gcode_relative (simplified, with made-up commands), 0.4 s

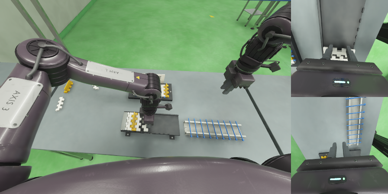R 422 -400 247, -1 0 -100, -99 17 0, 19. L 369 -46 73, -5 0 -100, -99 15 5, 44. Base. Camera 127 -9 664, 56 -5 -83, -8 -100 0

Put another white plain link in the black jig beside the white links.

T2 G91 G1 X4.3 Y2.7 Z-6.9 A0.0 B0.0 C0.0 S33.8
